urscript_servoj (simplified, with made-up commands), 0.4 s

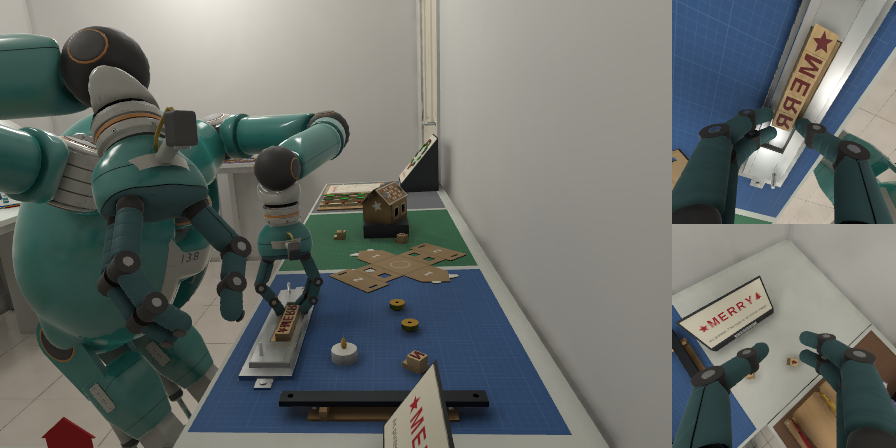R joints 94 120 -62 110 -100 69 -43, 497 -564 227, 49 -37 -79, -45 -88 13, 33, tips 0 -26 145, 12 25 147, -12 25 147. L joints 120 15 -80 86 -88 84 -54, 400 -151 35, 1 -1 -100, -87 -50 -1, 21, tips 0 21 146, 12 -20 147, -12 -15 146. Torso joints 386. Base. Camera 691 -855 379, -27 93 -26, 96 26 -6
right: servoj([1.6383, 2.0955, -1.0806, 1.9240, -1.7506, 1.2088, -0.7487])
right: rq_move(187)
right: set_thumb([0.000, -0.026, 0.145])
right: set_index([0.012, 0.025, 0.147])
right: set_middle([-0.012, 0.025, 0.147])
left: servoj([2.0873, 0.2681, -1.4021, 1.5008, -1.5432, 1.4673, -0.9431])
left: rq_move(212)
left: set_thumb([0.000, 0.021, 0.146])
left: set_index([0.012, -0.020, 0.147])
left: set_middle([-0.012, -0.015, 0.146])
set_torso([0.386])
set_base([0.000, 0.000, 0.0000])

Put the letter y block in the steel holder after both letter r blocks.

right: rq_move(186)
right: set_index([0.012, 0.025, 0.146])
right: set_middle([-0.012, 0.025, 0.146])
left: rq_move(190)
left: set_thumb([0.000, 0.026, 0.146])
left: set_index([0.012, -0.024, 0.147])
left: set_middle([-0.012, -0.023, 0.146])
